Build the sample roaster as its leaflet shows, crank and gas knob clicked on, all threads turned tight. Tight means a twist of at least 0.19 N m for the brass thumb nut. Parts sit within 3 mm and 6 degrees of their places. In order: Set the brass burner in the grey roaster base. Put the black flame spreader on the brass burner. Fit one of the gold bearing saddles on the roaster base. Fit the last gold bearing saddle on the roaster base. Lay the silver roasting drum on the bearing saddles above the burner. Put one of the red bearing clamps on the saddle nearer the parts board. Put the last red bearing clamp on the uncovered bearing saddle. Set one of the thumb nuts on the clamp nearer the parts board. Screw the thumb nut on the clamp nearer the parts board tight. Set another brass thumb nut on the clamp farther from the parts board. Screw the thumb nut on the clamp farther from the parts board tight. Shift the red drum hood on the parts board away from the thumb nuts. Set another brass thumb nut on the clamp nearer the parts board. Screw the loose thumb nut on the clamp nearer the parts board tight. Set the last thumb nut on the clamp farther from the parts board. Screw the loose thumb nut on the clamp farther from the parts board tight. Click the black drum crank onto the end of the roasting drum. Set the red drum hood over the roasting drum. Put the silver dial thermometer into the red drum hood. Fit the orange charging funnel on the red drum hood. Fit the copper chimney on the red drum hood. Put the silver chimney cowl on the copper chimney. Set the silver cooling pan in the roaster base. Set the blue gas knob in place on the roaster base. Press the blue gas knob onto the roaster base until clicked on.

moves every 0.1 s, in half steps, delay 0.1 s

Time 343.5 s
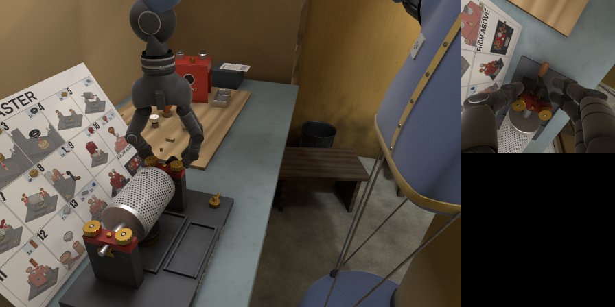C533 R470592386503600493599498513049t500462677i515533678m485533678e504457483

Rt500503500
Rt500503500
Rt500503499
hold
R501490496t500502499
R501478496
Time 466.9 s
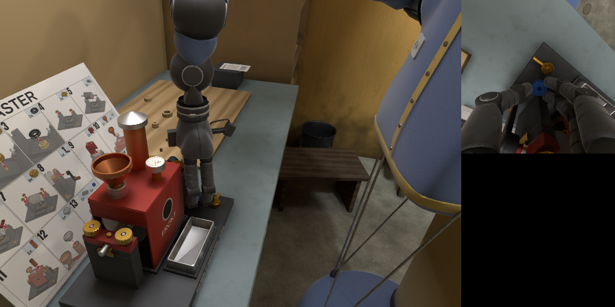C533 R484610379499600492531493405019t500478676i515520678m485520678e495479483

R502484498
hold
hold
hold
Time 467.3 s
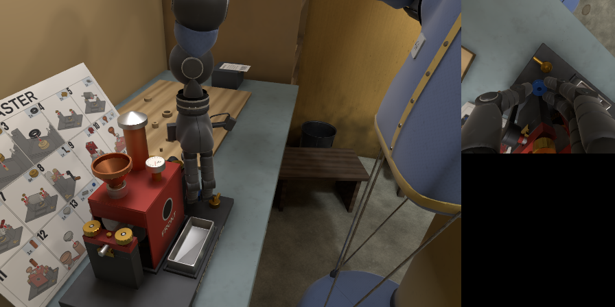C533 R484608379499600492531493405019t500478676i515520678m485520678e495477483

R502484498e504488499
R502468498
R501452496
R502440498
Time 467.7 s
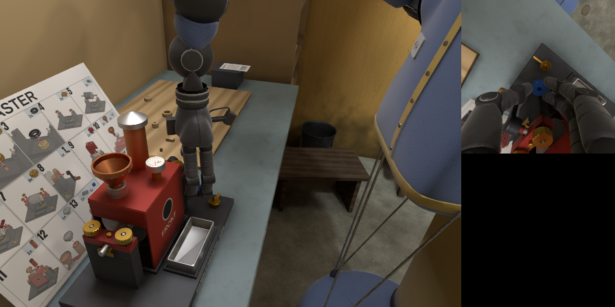C533 R484602378499600492531493405019t500478676i515520678m485520678e497473484

R500422500e522454513
R500410502499502496500e527448518
R498408512496508488500e528460540
R496414525493512483500t500515494i500487495m500489496
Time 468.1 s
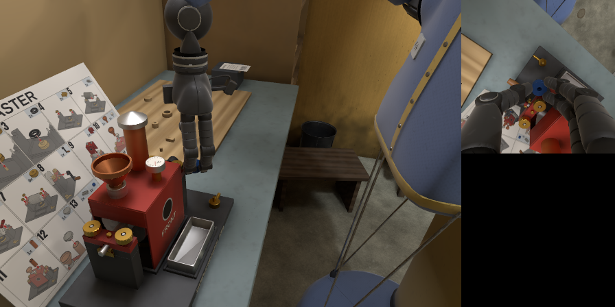C533 R484586379501600491529491405019t500478676i515520678m485520678e501464486

R493442537491516477500
R492470542488520471500
R490496542487520470500i500487496
R492508542488520471500
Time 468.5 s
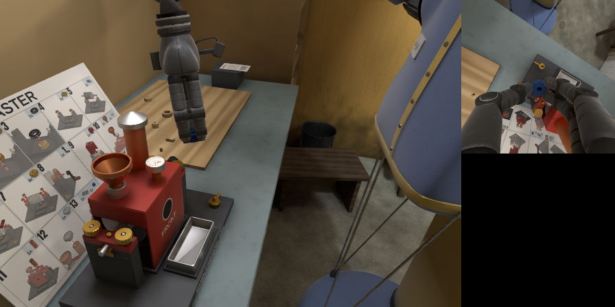C533 R483575388517597482514480403018t500478676i515520678m485519677e506464501

R494516541488520471500
R496522541488520471500e506564566
R494528541488520471500e507566564
R494530541488520471500e509572561
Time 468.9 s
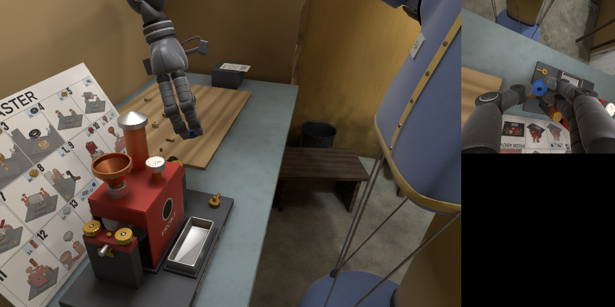C533 R481579397533589469495469405018t500479676i515520678m485519677e507477516

R494534543488520471500e513574561
R494534543488520471500
R494534543488520471500
R494534541488520471500
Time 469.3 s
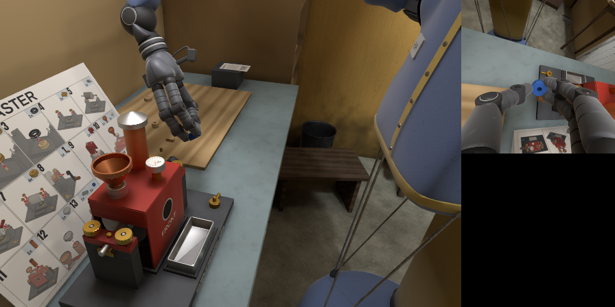C533 R480587407545577455473464411018t500479676i515520678m485519677e510492529

R496534541488520473500
R496534541488520473500
R496534543486520472500
R494534543486520472500
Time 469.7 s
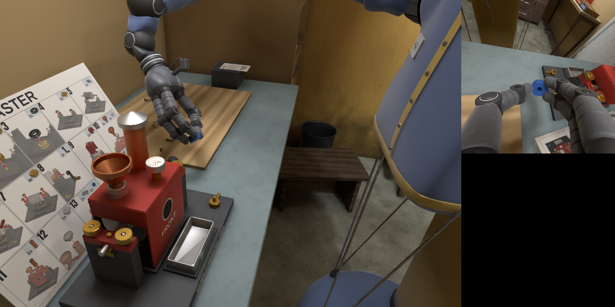C533 R478594416552562441453464420018t500479676i515520678m485519677e515508540

R496536543488520471500
R496536541488520471500e531564534
R496536539488520471500e529564532
R498534539488518473500
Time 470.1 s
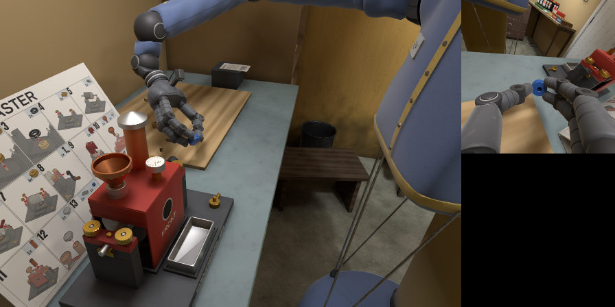C533 R477603427554542427432470433018t500479676i515520678m485519677e523527551

R497534537488518475500
R497528533491516479500
R500524524491512483500
R500518516494510487500
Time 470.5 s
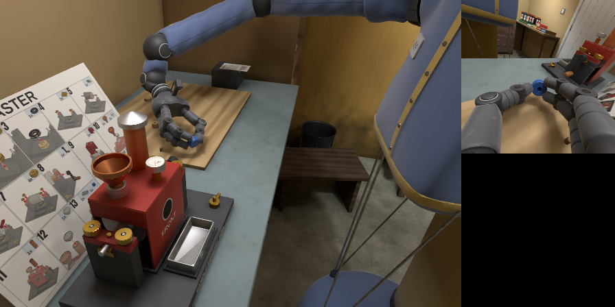C533 R476609434551529419422476443018t500479676i515520678m485519677e529537556

R499516510497506492500
R501516506497504494500
R502510502
hold
